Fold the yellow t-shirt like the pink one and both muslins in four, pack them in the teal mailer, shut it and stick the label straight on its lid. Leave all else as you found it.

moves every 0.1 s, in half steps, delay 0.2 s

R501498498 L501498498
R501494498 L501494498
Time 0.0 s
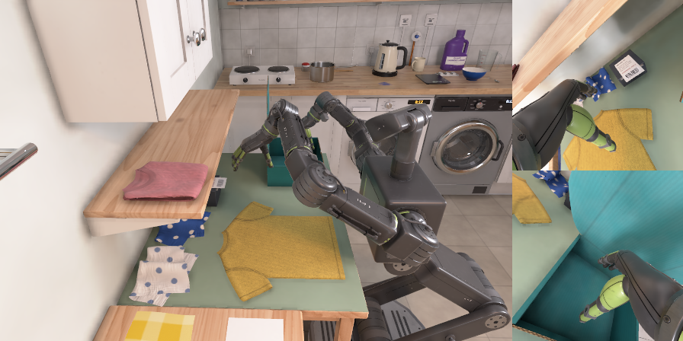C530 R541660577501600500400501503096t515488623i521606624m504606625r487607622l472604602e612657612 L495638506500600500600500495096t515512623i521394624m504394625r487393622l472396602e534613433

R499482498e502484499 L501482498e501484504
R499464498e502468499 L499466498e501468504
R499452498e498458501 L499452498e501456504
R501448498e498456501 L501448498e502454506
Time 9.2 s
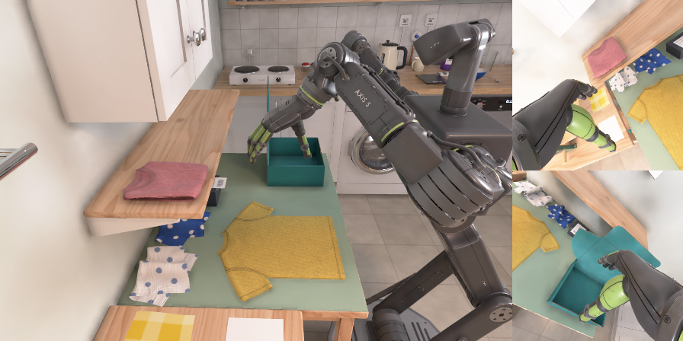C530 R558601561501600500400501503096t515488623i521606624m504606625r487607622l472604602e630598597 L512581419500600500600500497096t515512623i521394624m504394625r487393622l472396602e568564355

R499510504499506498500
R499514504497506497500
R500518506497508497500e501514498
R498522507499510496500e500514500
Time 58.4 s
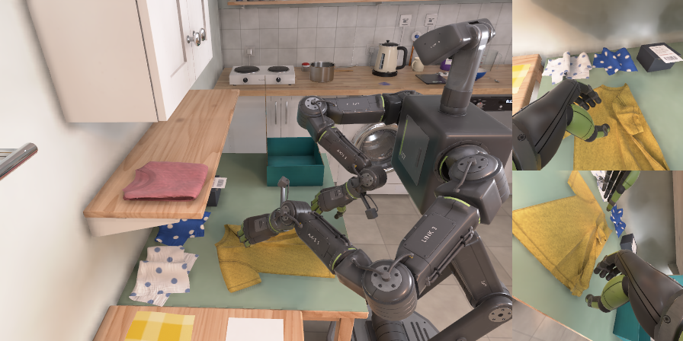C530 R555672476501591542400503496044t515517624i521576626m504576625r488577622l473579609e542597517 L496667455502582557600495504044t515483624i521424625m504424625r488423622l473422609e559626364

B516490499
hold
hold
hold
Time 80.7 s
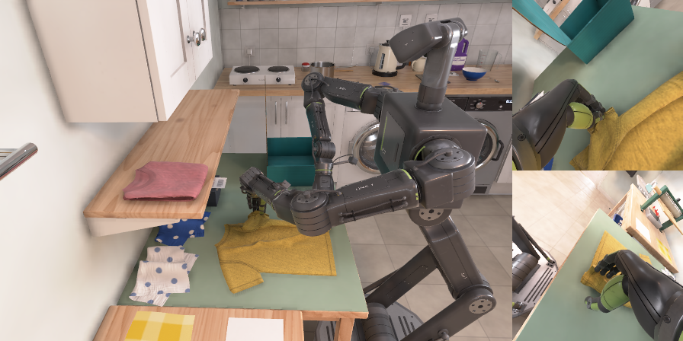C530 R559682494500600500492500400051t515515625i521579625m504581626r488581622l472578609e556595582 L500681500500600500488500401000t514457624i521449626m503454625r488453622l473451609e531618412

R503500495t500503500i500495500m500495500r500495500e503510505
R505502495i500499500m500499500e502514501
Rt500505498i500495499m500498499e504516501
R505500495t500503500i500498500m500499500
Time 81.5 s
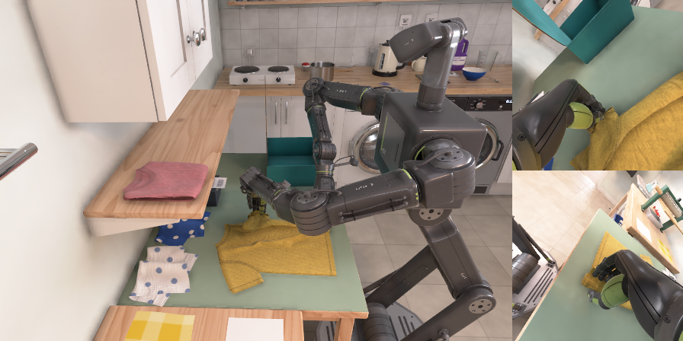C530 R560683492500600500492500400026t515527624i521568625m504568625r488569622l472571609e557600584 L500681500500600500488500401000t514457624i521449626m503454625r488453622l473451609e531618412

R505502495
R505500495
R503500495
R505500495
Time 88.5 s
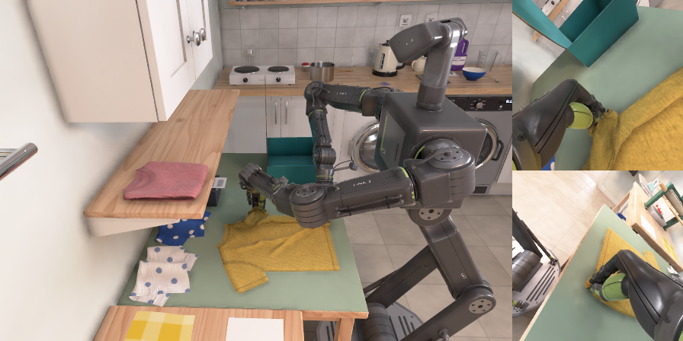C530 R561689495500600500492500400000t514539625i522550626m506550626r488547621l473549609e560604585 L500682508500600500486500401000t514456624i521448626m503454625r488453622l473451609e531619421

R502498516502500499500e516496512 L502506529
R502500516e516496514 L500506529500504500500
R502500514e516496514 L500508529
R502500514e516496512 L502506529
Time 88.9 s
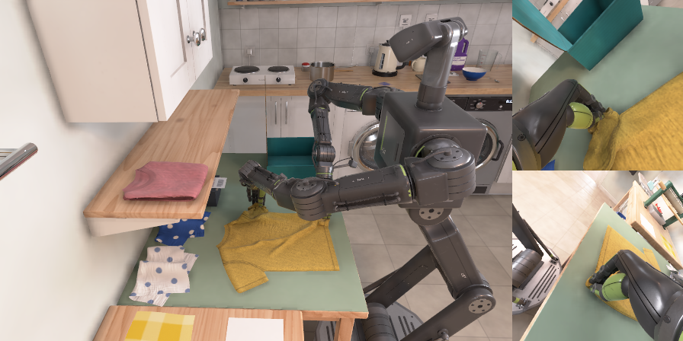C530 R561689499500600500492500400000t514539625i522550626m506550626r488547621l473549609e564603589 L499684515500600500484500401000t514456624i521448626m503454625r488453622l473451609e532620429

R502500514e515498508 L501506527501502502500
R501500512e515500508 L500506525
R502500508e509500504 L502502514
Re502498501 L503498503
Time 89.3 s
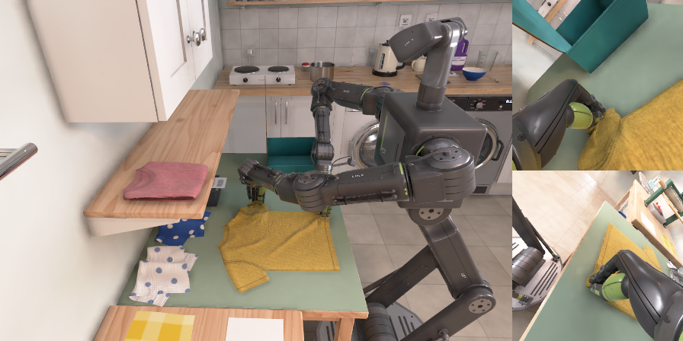C530 R561689503501600500492500400000t514539625i522550626m506550626r488547621l473549609e567603591 L499686521500600500483500402000t514456624i521449626m503454625r488453622l473451609e535621439

hold
L503498497502502499500
hold
L504496499500500500500
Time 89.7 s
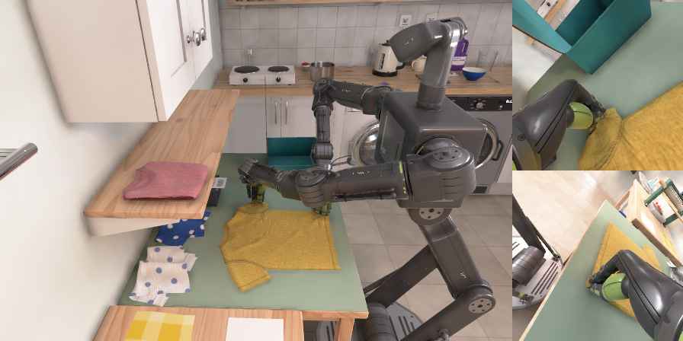C530 R561689504501600500492500400000t514539625i522550626m506550626r488547621l473549609e569603592 L499686524500600500482500402000t514456624i521449626m503454625r488453622l473451609e537621443

hold
L501496498
hold
R501496496 L503496495
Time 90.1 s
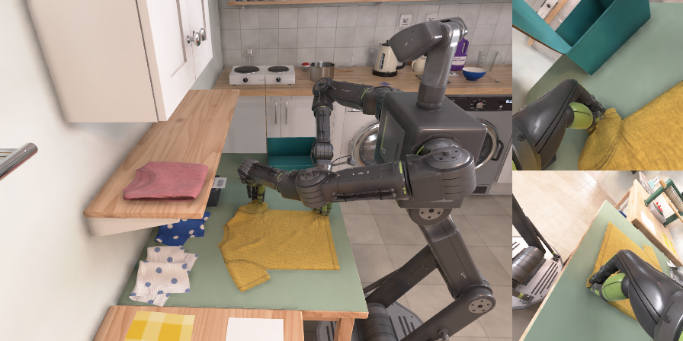C530 R561689504501600500492500400000t514539625i522550626m506550626r488547621l473549609e569603592 L499686524500600500482500402000t514456624i521449626m503454625r488453622l473451609e537621443

R502494493508500500500 L501484489508498500500
R501490489519500501500e482514486 L499472480515496500500
R501488487523500500500e474514480 L499466473518494499500
R501488487522500498500 L501466475518494499500
R501488487520500499500 L501468473516496500500
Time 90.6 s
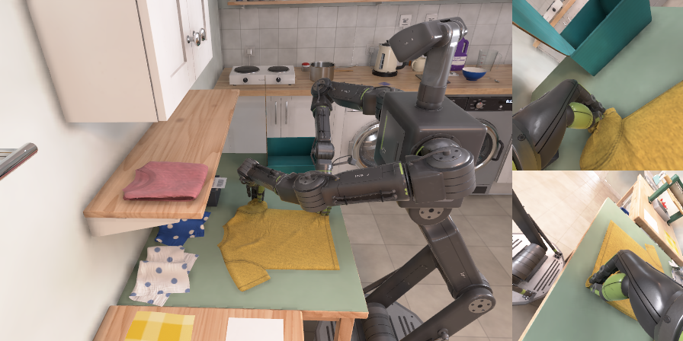C530 R561689503500600507492507401000t514539625i522550626m506550626r488547621l473549609e567604591 L498684522500600505483505402000t514456624i521449626m503454625r488453622l473451609e535622436

R503490487521500501500 L500472471516496498500e494502448
R503490487521500501500 L501474466516496498500e497506445
R502490485520500499500 L501476465516498498500e500508448
R502492485520500499500 L501478465516498498500
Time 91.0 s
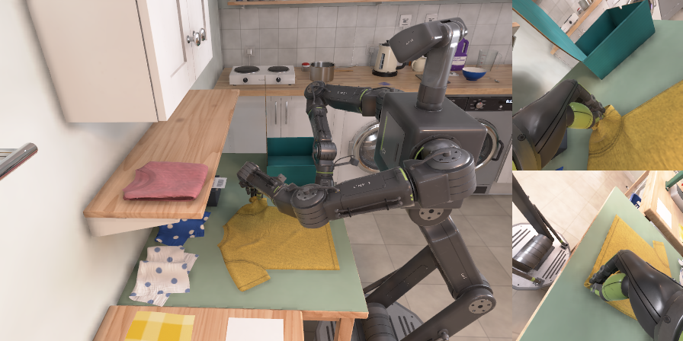C530 R560687502501597523492523403000t514539625i522550626m506550626r488547621l473549609e558604584 L498677517500598518487518402000t513456624i521448626m503454625r488453622l473451609e532622423

R502492485520500499500 L499478465516496498500
R502494485520500499500 L500484461516496498500
R502494485520500499500 L500488461516498498500
R502494485520500499500 L501490458514498498500
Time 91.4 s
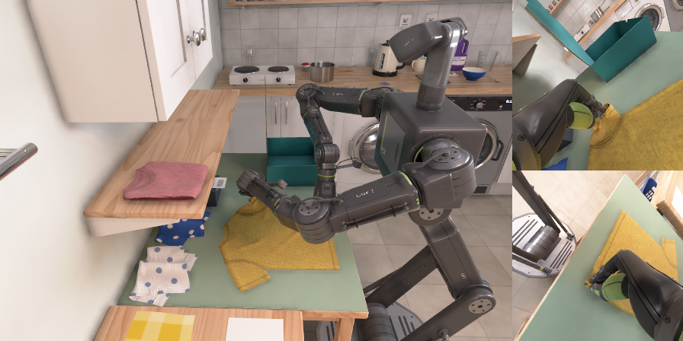C530 R560685500501593538493538408000t514539625i522550626m506550626r488547621l473549609e549603574 L498672510501596529490529405000t513456624i521448626m503454625r488453622l473451609e533625411

R502496485520500499500 L501492458514496498500
R502498483520500499500 L499496459516496498500
R502498483518500499500 L500500461516498498500
R502498485518500499500 L500504461516498498500
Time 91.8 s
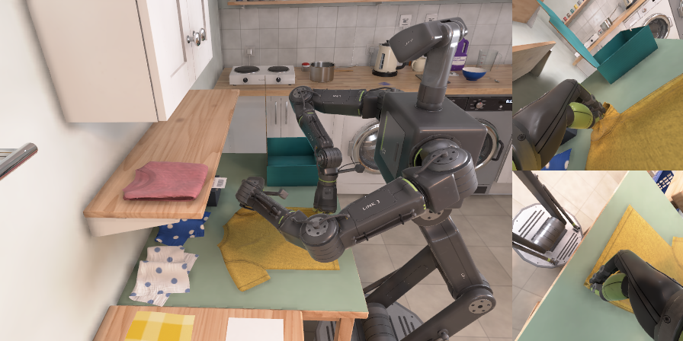C530 R560684498502586552493552415000t514539625i522550626m506551626r488547621l473549609e541602562 L497670502501592540492540409000t513456624i521448626m503454625r488453622l473451609e536629400

R503500487518500499500 L500508461516496498500
R503502487518500499500 L500510463516496498500
R503502487518500499500 L500512463514498498500e523522479
R503502487518500499500 L501516465514498496500e521522484
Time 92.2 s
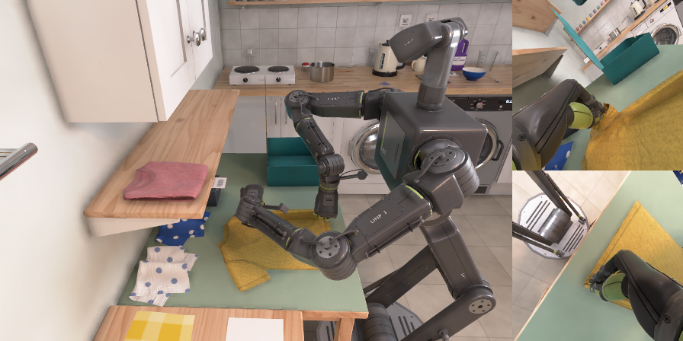C530 R560684495502577563494563423000t514539625i522550626m506551626r488547621l473549609e536602550 L496671493502586551495551414000t513455624i521448626m503454625r488453622l473451609e542636393

R503504489518500499500 L499520467514498496500e524526489
R502506491518500499500 L502524468514496496500e523528494
R502506491518500499500e497518457 L500524469514496498500
R501506489518500499500e500528461 L500524471514498496500
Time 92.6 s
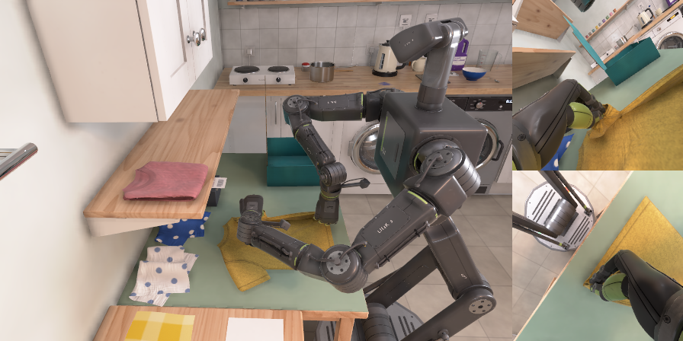C530 R560684493503568574494574432000t514539625i522550626m506551626r488547621l473549609e533603539 L496675486502580560498560420000t513455624i521448626m503454625r488453622l473451609e547641389

R503506489518500499500e501530465 L501526475514498496500
R502506491518500499500 L502528477512498497500
R502506491516500500500 L501528479510498499500
R503504495510500499500 L501516487508498498500
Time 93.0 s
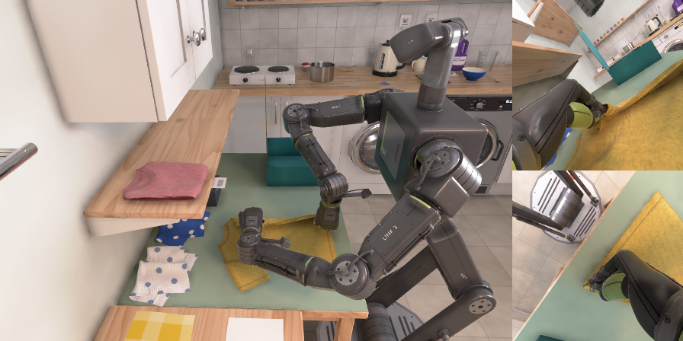C530 R560686491503557582494582444000t514540625i522550626m506551626r488547621l473549609e533608530 L496680479503573568501568427000t514455624i521448626m503454625r488453622l473451609e552647389

R504500499
L502498501
hold
hold
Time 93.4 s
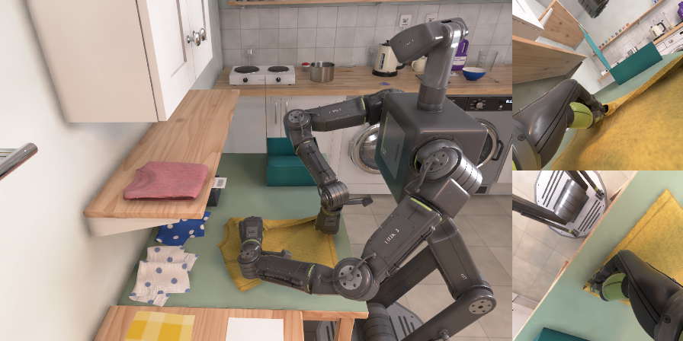C530 R560686489504549587495587451000t514540625i522550626m506551626r488547621l473549609e533610524 L496684476503569572503572431000t514455624i521448626m503454625r488453622l473451609e555650390

hold
L501498504
R501500504
L503496503
hold
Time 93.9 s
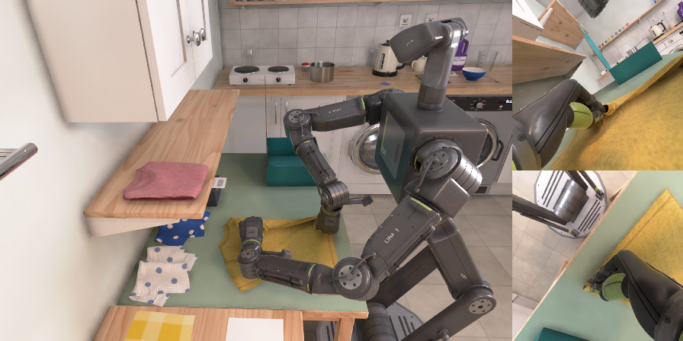C530 R560686490503550587495587450000t514540625i522550626m506551626r488547621l473549609e533610524 L496684476503569572503572431000t514455624i521448626m503454625r488453622l473451609e554650390

R502498501
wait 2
Rt506538479i497479489m499489493r500501501l499501500 Lt506467481i498523489m503509495r500499500l499499500
Rt504523489i498492496m499497496r499507501l499506500 Lt504483491i499509496m502500497r499493500l498493501
R502498499t503501498i499507499m499508499r499513501l499512501 L502498499t502506499i500494499m500488500r499488501l499486501
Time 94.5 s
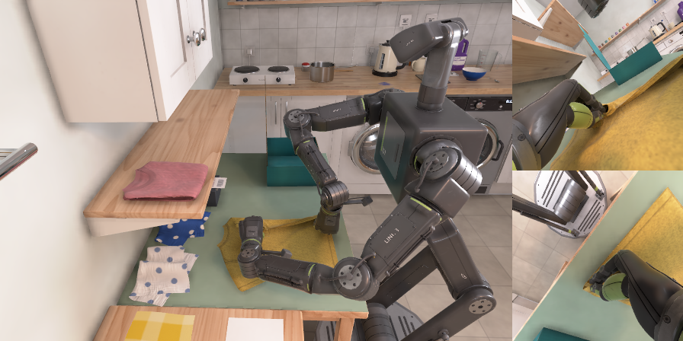C530 R560686490503550587495587450000t514540625i522550626m506551626r488547621l473549609e533610525 L496684477503569572503572431000t514455624i521448626m503454625r488453622l473451609e554650390

Rt503488500i500514500m501512500r500515500l500513500 L502500499499500502500t502518501i500487500m501482501r500483500l500484500
R502500499t503485501i500514500m500512500 Lt502521502i500483500m501486500
Ri500510500m500507500r501506499l501507499 Li500489499m501489500r501492499l501494499
R502500499t500496500i500503500 Lt500505500i500497499m501495500l501496499
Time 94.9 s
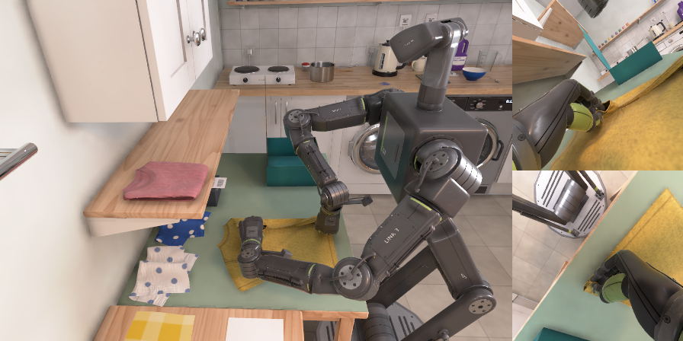C530 R560686490503550587495587450004t514539623i521557625m504559625r487559622l472560610e533610525 L496684476503569572502572431003t515460623i521442626m503442625r487441622l472438610e555650390

Rm500504501 Lm500498500
Rt500501500i500499500 L502498499t499499500i500502500
R504500499m500505501 Lt500498500i500499500r500503500l500503500
Rm500505502 Lt500494499i500501500m500501500r500504500l500504500
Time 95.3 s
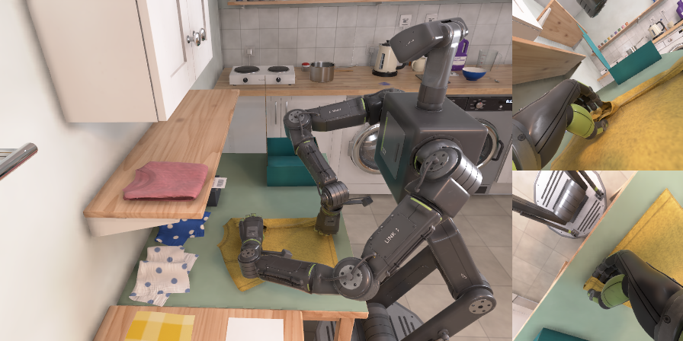C530 R560686489503550587495587450021t515528624i521565625m504562624r488565621l473567609e533610524 L496684477502570572502572430026t515474624i521432625m504433625r488433621l473431609e555650390

R502500499m500506502 Lt501490498i500503499m500502499
Lt501490498i500504499
Lt500495499m500502500r500501500l500502500
Lt499500500
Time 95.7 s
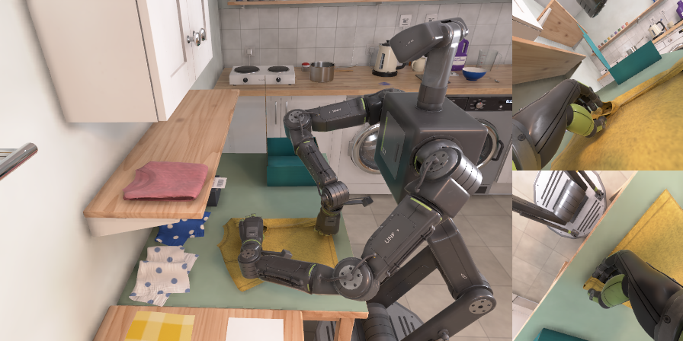C530 R560686489503550587495587450021t515529624i521565625m504563625r488565621l473567609e533610524 L496684476502570572502572430017t516466623i521435624m504434624r488437621l473434609e555650390

Rm500506502 Lt499503501i500499501r500502500
Lt500503501l499501500
R502498491498500501500 L502496491t500503501
R501494475494500502500m500506501 L501492475498500499500r500501500l500502500
R500490463492500500500m500506501 L500488463496500499500t500502501
R501490458492500500500e505522488 L499486459496502499500
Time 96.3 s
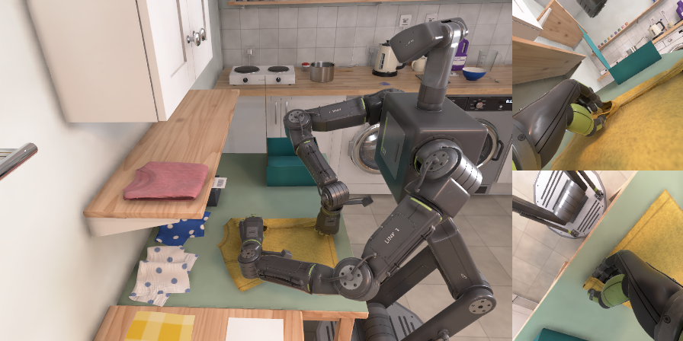C530 R560686489503550586494586450021t515529624i521565625m504564626r488565621l473567609e533610524 L496684476502570572502572430016t515466623i521435625m504436625r488439621l472436609e555650389

R500486469488500501500e505522503 L501484465494502500500t500506501i500498501m500498501r500493500l500493500
R500482484484500500500m500497499e500504523 L501482473492500500500i500498500
R498484494484500502500m500495499 L502484483492500500500i500499500
R500492500 L502490493m500499500
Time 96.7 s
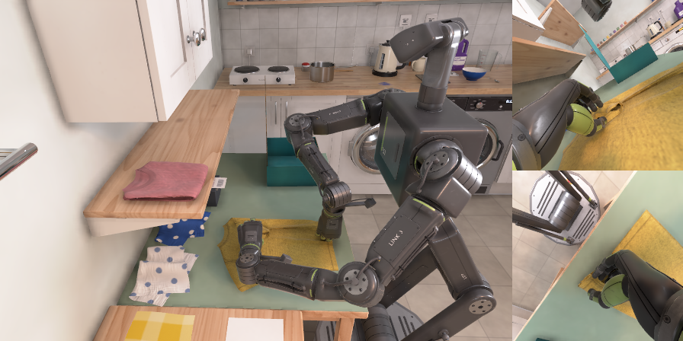C530 R560684480503556582494582444024t515529624i521565625m504570627r488565621l473567609e534613522 L495682467503572569502569428019t515469624i521434625m504435625r488438621l473436609e555647384

hold
hold
R500488484488500501500t500497500i500503500m500503499r500504500l500504500 L502486483489496499500t500503500i500497500m500497500r500498500l500497500
R499478467475500500500 L504474468479494498500r500497500
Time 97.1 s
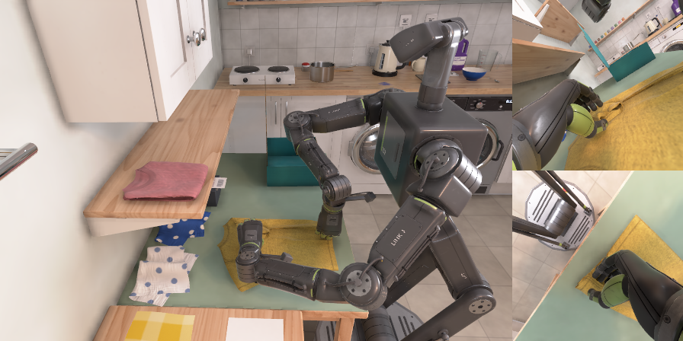C530 R559683479503562578494578438022t515529624i521565625m504565626r488565621l473567609e533612525 L495680464503575567502567425025t515473625i521433625m504433625r488432621l473431609e555645381

R498474463469500502500m500503500 L504468460474492497500
R498476463469500502500 L504470460474492497500
R498478463469500502500 L502470460474492497500
R498478463469500500500 L500472461474492497500
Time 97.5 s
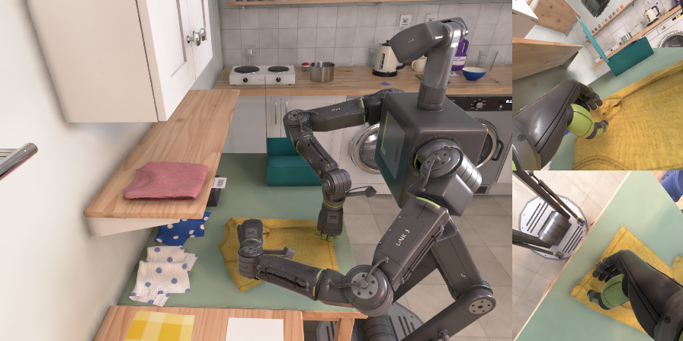C530 R559680473502573568493568427027t515526624i521568625m504568625r488569621l473571609e533611528 L496677458502582557506557418030t515476625i521430625m504431626r488430621l473428609e556639373

R498482463469500500500 L502478462474492497500
R498488463471500502500 L502486462477488498500e500456471
R498498461471498502500 L502498462477486498500
R497508459469498502500 L504510460477484498500
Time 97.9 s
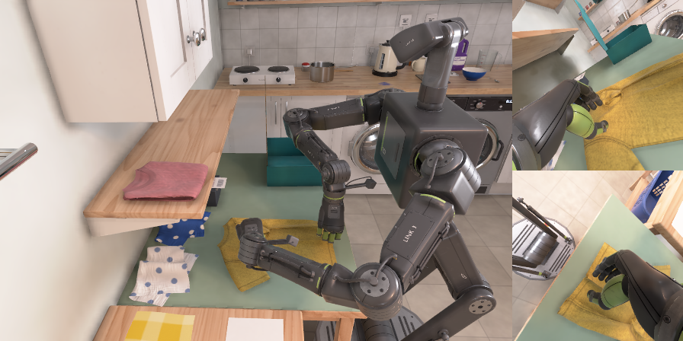C530 R558676463502587550493550414028t515526624i521568625m504569625r488569621l473571609e534612532 L496672449501592540513539409031t515476625i521430625m504430626r488429621l473428609e556630365

R496512462469498502500 L504516462476482496500
R496512462469498502500 L502516462477480498500
R496512462471498502500 L503516464477482498500
R498512461471498502500 L502516462477482498500
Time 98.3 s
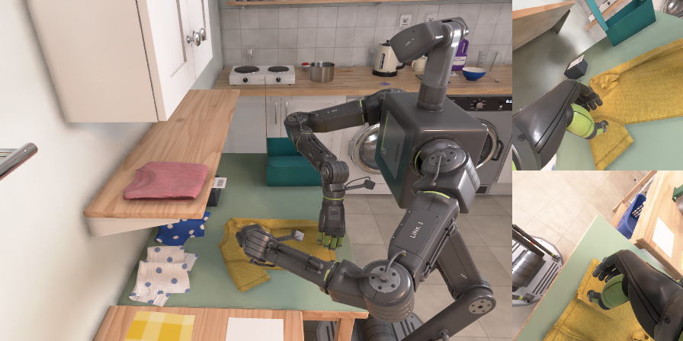C530 R557678453501596530494530405028t515526624i521568625m504569625r488569621l473571609e535617535 L496674439500597524525523406031t515476625i521430625m504430626r488429621l473428609e558622359

R498514461469498502500 L502516462477482498500
R498512463471498502500 L501514465479482498500
R501506479482498501500 L502508479485488498500
R500502494
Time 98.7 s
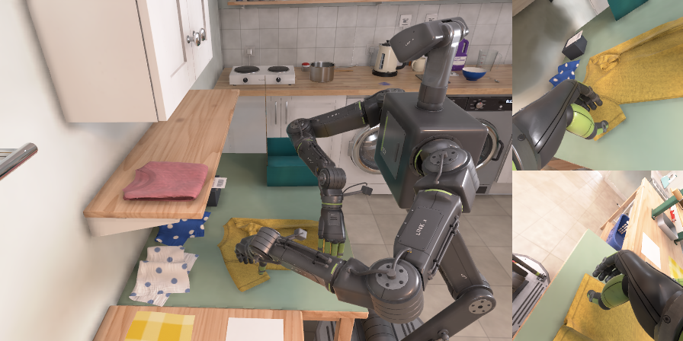C530 R556681443500600508495508400028t515526624i521568625m504569625r488569621l473571609e539625538 L496678430499600506539506408031t515476625i521430625m504430626r488429621l473428609e560618356

hold
hold
hold
hold
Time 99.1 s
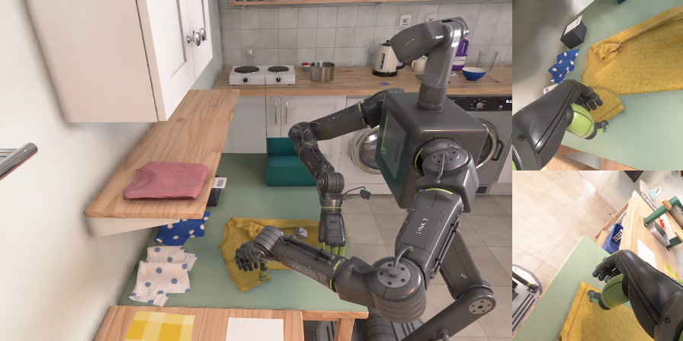C530 R556682440500600500496500400028t515526624i521568625m504569625r488569621l473571609e540628539 L496679427500600500544500410031t515476625i521430625m504430626r488429621l473428609e560617356

L503498503
hold
L503498503
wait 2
R503506503 L499508504
R505516503 L495520505500498500500
R505522503500502500500 L493526506500496500500
R506522500 L493524506500496500500e492506508
R507520502 L496524507500496500500
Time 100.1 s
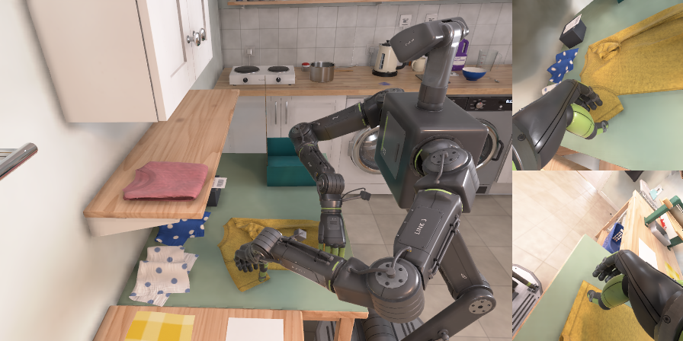C530 R556684440500600500496500400028t515526624i521568625m504569625r488569621l473571609e541629539 L495682427500600500544500410031t515476625i521430625m504430626r488429621l473428609e559618356

R505518503 L495522505498496501500
R503512503 L497512505
L501502504501498502500
R502498501
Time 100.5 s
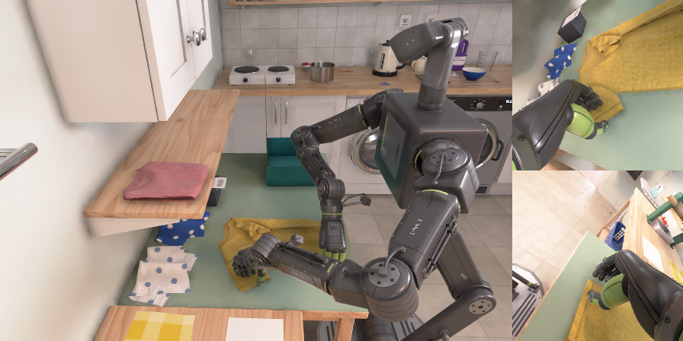C530 R557688440500600500495500400028t515526624i521568625m504569625r488569621l473571609e542633539 L493688428500600500547500412031t515476625i521430625m504430626r488429621l473428609e558620358

L502498499500500500500
hold
hold
hold
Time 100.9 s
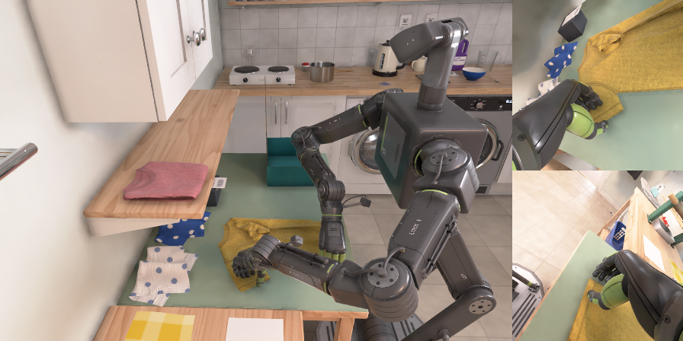C530 R557689440500600500495500400028t515526624i521568625m504569625r488569621l473571609e542633539 L493688428500600500548500412031t515476625i521430625m504430626r488429621l473428609e558621359

hold
hold
L501496502
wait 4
R502500501 L502500501
R502504501 L502502501
R502506501 L502504501
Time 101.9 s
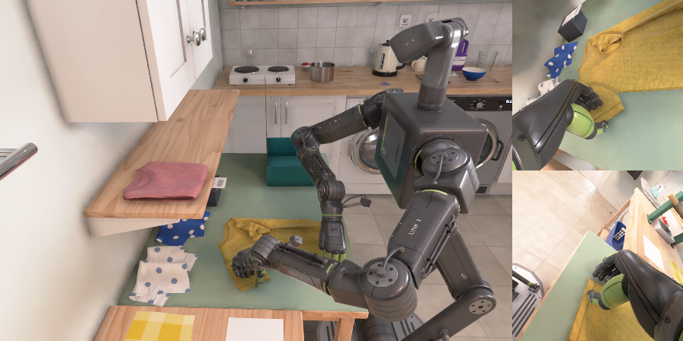C530 R557689440500600500495500400028t515526624i521568625m504569625r488569621l473571609e542633539 L493688428500600500548500412031t515476625i521430625m504430626r488429621l473428609e557621359

R501504502 L502504501
R502504501 L502504501
R502504501 L502504501
R502504501 Lm500499500
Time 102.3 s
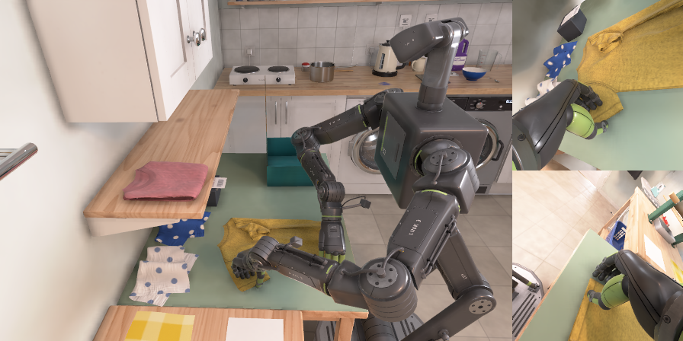C530 R557690440500600500495500400028t515526624i521568625m504569625r488569621l473571609e543634539 L493689428500600500548500412030t515476625i521430625m504431625r488429621l473428609e557621359

Rt500499500
hold
L502504501
Rt500500501
Lm501498501
hold
Li499498501
Rt500505500i500496500m500495500r500496500l500495500 Lt500494500i500504501m500504501r500504500l500505500
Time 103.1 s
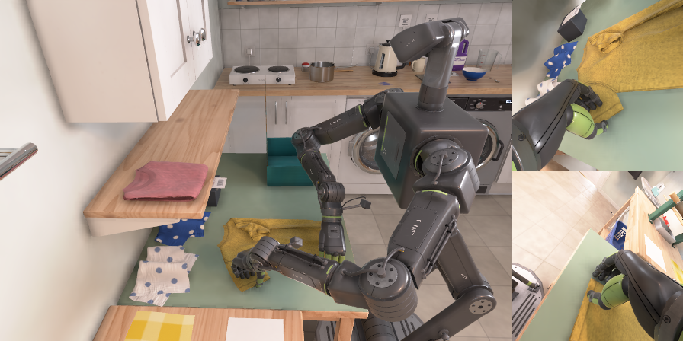C530 R557691440500600500495500400028t515526625i521568625m504569625r488569621l473571609e543634539 L493689429500600501548501412030t515476625i521431625m505431625r488429621l473428609e557621359

R502504506t500506500 L502504501i500504500m499504500
Rt500506500i500496500m500495500r500496500l500495500 L501504502t500494500i500506500m499505500r500504500l500505500
R502504506t500506499i500496500m500495500r500496500l500495500 L501504504t500495500i500507500m500506500r500504500l500505500
R502504506t500506499i500496500m500495500r500496500 Lt500495500i500506500r500504500l500505500
R502502506t500506500i500496500m500495500r500496500l500496500 L502506501t500495500i500507500m500505500r500504500l500505500
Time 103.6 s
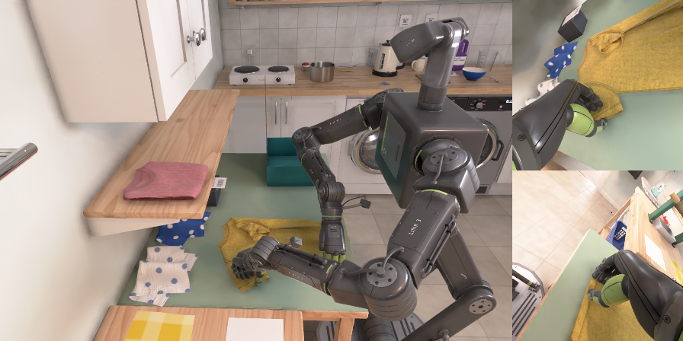C530 R557691440500600500495500400020t515529625i521564625m504564625r488565621l472566609e543634539 L493689429500600501548501412021t515471625i521434626m504435625r488433621l473433609e557621359

R502502506i500495500m500495500r500496500l500496500 L501506504t500495500i500507500m500506500r500504500l500505500
R502504506t500504500i500495500m500495500r500496500l500496500 L501504504t500495500i500507500m500505500r500504500l500505500
R502504506t500506500i500495500m500495500r500496500l500495500 Lt500495500i500508499m500506500r500504500l500505500
R502504506t500506500i500495500m500495500r500496500l500495500 L502504501t500494500i500508499m500506500r500505500l500505500
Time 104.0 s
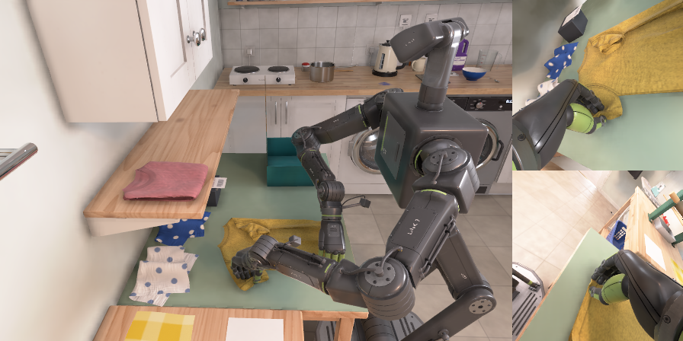C530 R557691441500600500495500400009t515534625i521559625m504557625r488560621l472560609e543634540 L492689430500600501548501412008t515465625i521442626m504441626r488438621l473439609e557622360

R502504506t500506500i500495500m500495500r500496500l500495500 L501504504t500493499i500507498m500506499r500505500l500505500
Rt500507500i500494500m500494500r500496500l501495500 Lt500492499m500506500r500505500l500505500
R501504504t500503499i500494499r500496500l501495500 Lt500495498i499504499m500501500r500507500l500505500
R501504504t500506498i500496499m500497499r500493500 Lt502478492i498511496m500504498r500507500l500504500
